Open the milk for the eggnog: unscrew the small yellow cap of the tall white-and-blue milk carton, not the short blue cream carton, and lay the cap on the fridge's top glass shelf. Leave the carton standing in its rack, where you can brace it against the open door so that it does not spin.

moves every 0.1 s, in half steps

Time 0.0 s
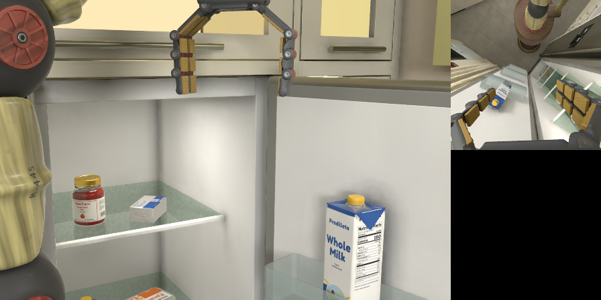C510 R499509426500600501407500536132e448494353

R501498496500500500460
R503498497500502500460
R509498499502508501460
R519500500503516499500
R530504503505526497460
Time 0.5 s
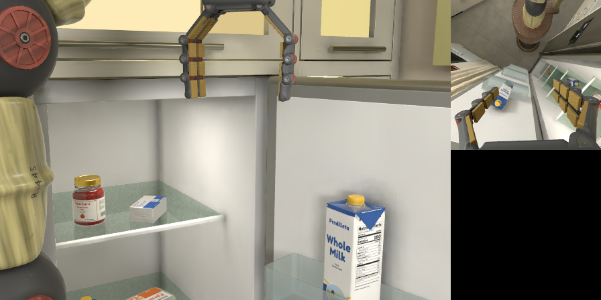C510 R501510427501600501410500543118e448494353

R544508506505536497460
R556510509506546495460
R562512511506552494460
R565516514506556494460
R562520516506558494460
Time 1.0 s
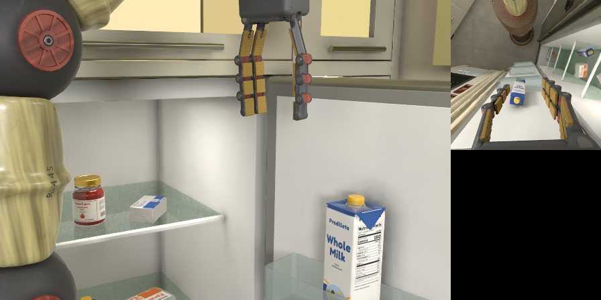C510 R515513431505600505436499577072e452494357

R560524515505558491465
R558526516503556490500
R555530518503556490500
R555536520502558492500
R552540521502558492500
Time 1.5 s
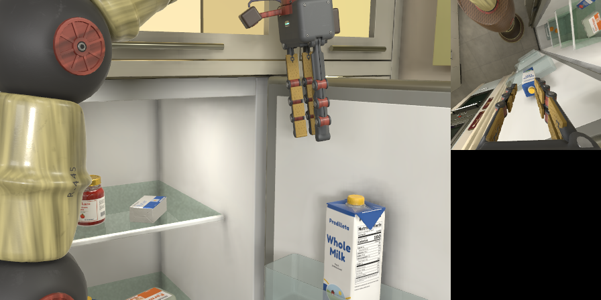C510 R530522436514599503482500598042e457495362

R552544521501558492500
R550546522501556492500
R546546521501554492500
R540548519500550494500
R531544516499542496500
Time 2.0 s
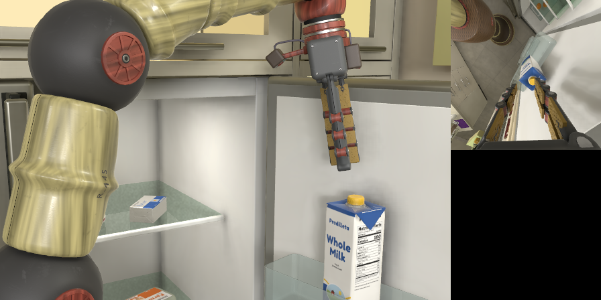C510 R543534442518598494529500596042e464497370

R524538512499534496500
R515528507501524496500
R505520504501516498500
R500510500
R498502499500502500500
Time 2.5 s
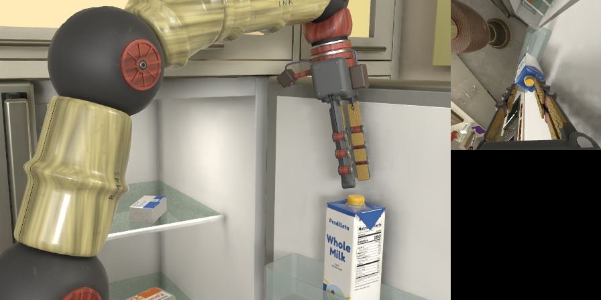C510 R546540444519598491544500590042e467499374

R499498497
hold
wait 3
R495496496
R495494494
R495494494
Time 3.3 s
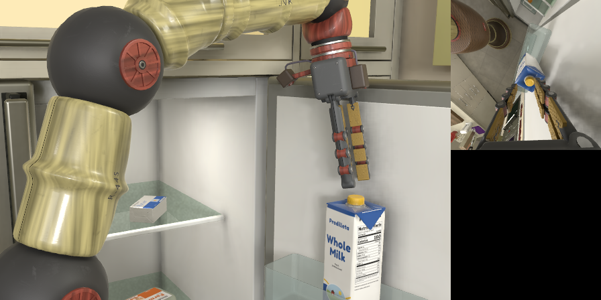C510 R546540444519598491544500590042e467499374

hold
hold
hold
R501502503
R505506506
R506518508
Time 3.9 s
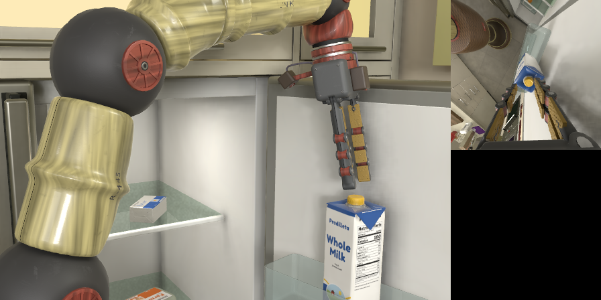C510 R546541445518598491544500590042e467499374

R505526506
R501528503
R499520497501500498474
R497512497
R497508497
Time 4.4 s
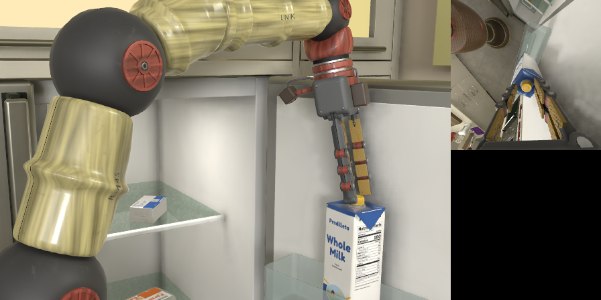C510 R547547446519598491544500590041e467499374

hold
hold
hold
R499498497500500500473
hold
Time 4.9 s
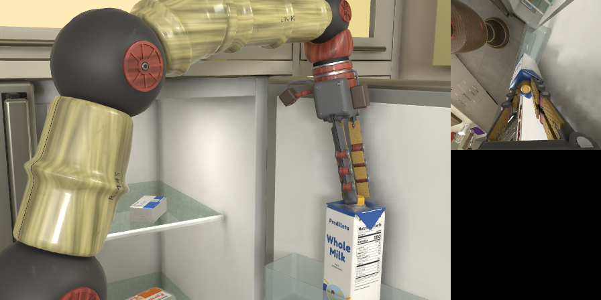C510 R547548446519598491544500590026e467499374

hold
hold
hold
R499496497500496500500
R499498497500490500500
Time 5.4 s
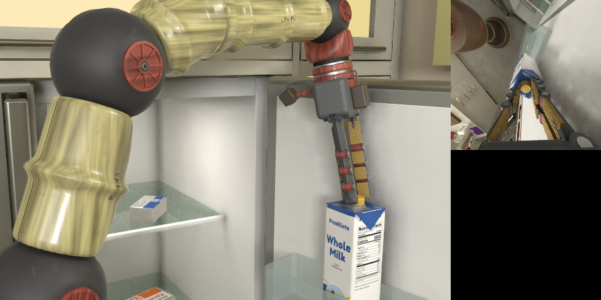C510 R547548446519598491542500591026e467499374

R501496498500478500500
R504496501500466500500
R505496504500452500500
R507496504502442501500
R503498503502434501500
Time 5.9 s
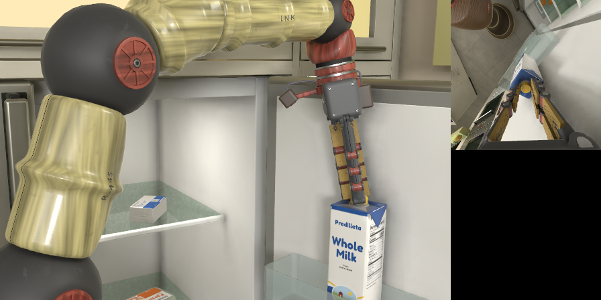C510 R549548447521598499506500600026e466498372

R502496501500428500500
R504496501500424500500
R506498502501424503500
R506498502502424501500
R506498502502424501500
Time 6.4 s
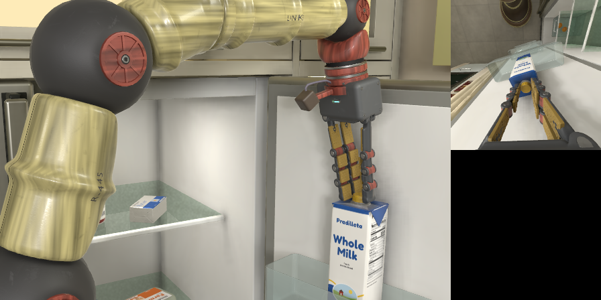C510 R550548448517598511443501582026e465498369

R503498499502424501500
R501498498502424501500
R499498497502424501500
R499498496502426501500
R497498495502428501500
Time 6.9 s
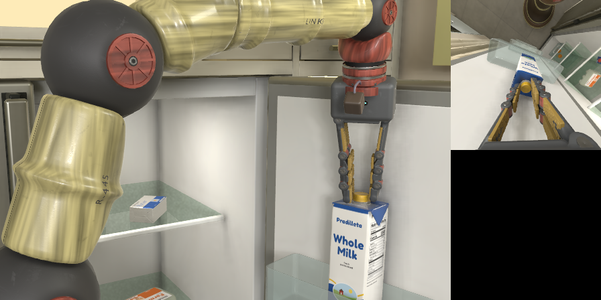C510 R551548447507598520405501531026e467498368

R495498494501432503514
R494498494499446502500
R492498493500464500518
hold
R493498496500494500500
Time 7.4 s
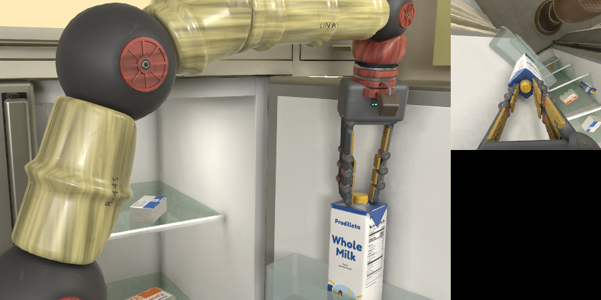C510 R551548447500598521400500497037e470499368

hold
hold
hold
R497496497500502500500
R494496498500510500500
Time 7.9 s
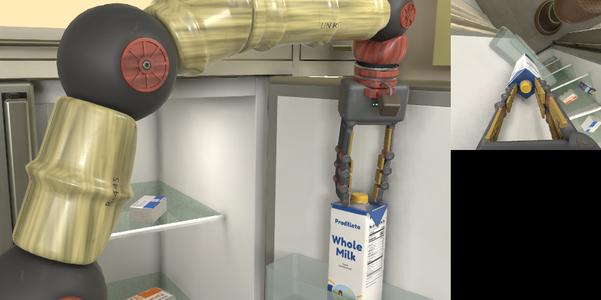C510 R551548447499598521400500497044e470499369

R494494498500522500500
R492494498500540500500
R492494498500558500500
R490494497500568500500
R492492498501572498500
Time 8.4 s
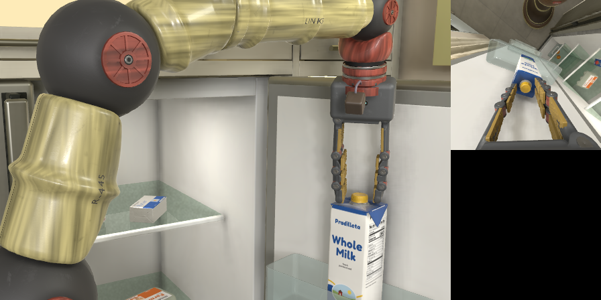C510 R550547446508598519408500540044e467498367

R492492498499572497500
R494494498500574500500
R494496500500574500500
R496498501500574500500
R496496501501572498500
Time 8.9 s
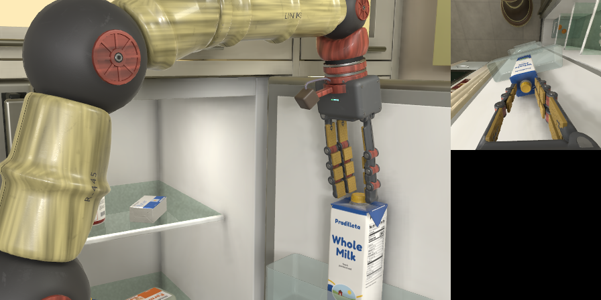C510 R549547447517598511445500584044e464497367

R496498499500572500500
R496498499500572500500
R496500499500566500500
R498498499501550498500
R496498499500534500500
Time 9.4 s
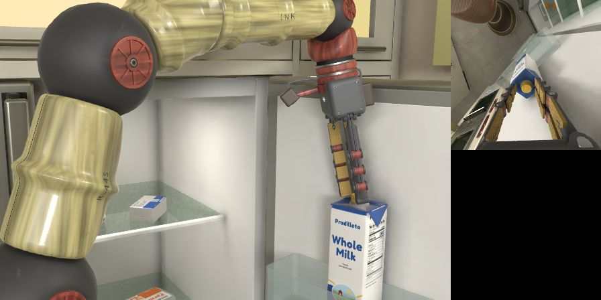C510 R549547447521598500500500600044e465498371

R497496497500518500500
hold
hold
hold
R498498499500500500471
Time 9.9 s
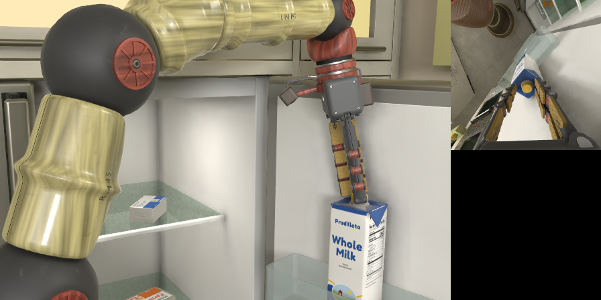C510 R549547447521598498508500600044e466498372

R499498502500500500460
R499498502500500500460
R498496499500498500460
R497496497500500500460
R497496495500500500464
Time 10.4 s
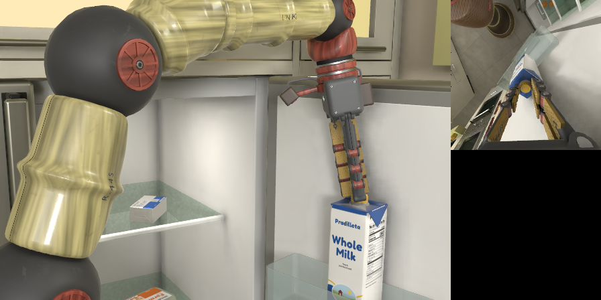C510 R549547448521598498507500600028e466499373

hold
hold
hold
R497496497500498500500
R497498495500490500500
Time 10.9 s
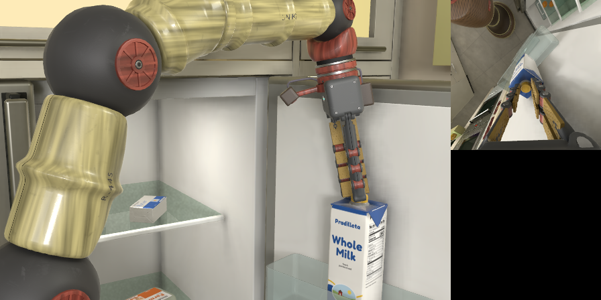C510 R549547448521598499506500600026e466499372

R497498495500476500500
R497500495500456500500
R497500495500438500500
R498500493500426500500
R499500496499420502500
